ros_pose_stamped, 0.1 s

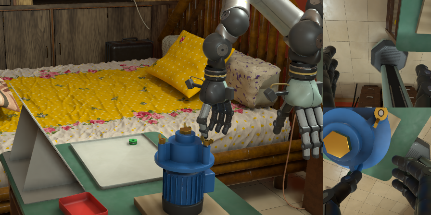R 510 -80 264, 0 -1 -100, -85 -53 0, 50, tips 0 -35 145, 23 32 146, 0 32 146, -23 32 146. L 448 213 339, 0 0 -100, 0 -100 0, 126, tips 0 76 145, 23 -74 147, 0 -74 147, -23 -74 147. Base. Camera 1162 1164 781, -36 -88 -31, -93 37 2
right_pose: {position: {x: 0.5102, y: -0.0797, z: 0.2640}, orientation: {x: 0.874, y: -0.485, z: 0.004, w: 0.001}}
right_gripper: {position: 0.0496}
right_thumb: {thumb_x: 0.0000, thumb_y: -0.0348, thumb_z: 0.1452}
right_index: {index_x: 0.0230, index_y: 0.0325, index_z: 0.1464}
right_middle: {middle_x: 0.0000, middle_y: 0.0325, middle_z: 0.1464}
right_ring: {ring_x: -0.0230, ring_y: 0.0325, ring_z: 0.1464}
left_pose: {position: {x: 0.4478, y: 0.2130, z: 0.3389}, orientation: {x: 1.000, y: 0.000, z: -0.001, w: 0.000}}
left_gripper: {position: 0.1261}
left_thumb: {thumb_x: 0.0000, thumb_y: 0.0757, thumb_z: 0.1449}
left_index: {index_x: 0.0230, index_y: -0.0740, index_z: 0.1466}
left_middle: {middle_x: 0.0000, middle_y: -0.0740, middle_z: 0.1466}
left_ring: {ring_x: -0.0230, ring_y: -0.0740, ring_z: 0.1466}
base: {forward: 0.0000, left: 0.0000, turn_left: 0.000}

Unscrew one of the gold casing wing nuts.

right_pose: {position: {x: 0.5288, y: -0.0686, z: 0.2636}, orientation: {x: 0.874, y: -0.486, z: 0.004, w: 0.003}}
right_gripper: {position: 0.0490}
right_thumb: {thumb_x: 0.0000, thumb_y: -0.0336, thumb_z: 0.1453}
right_index: {index_x: 0.0230, index_y: 0.0328, index_z: 0.1464}
right_middle: {middle_x: 0.0000, middle_y: 0.0328, middle_z: 0.1464}
right_ring: {ring_x: -0.0230, ring_y: 0.0328, ring_z: 0.1464}
left_pose: {position: {x: 0.4490, y: 0.2130, z: 0.3383}, orientation: {x: 1.000, y: 0.000, z: -0.001, w: 0.000}}
base: {forward: 0.0002, left: -0.0001, turn_left: 0.000}
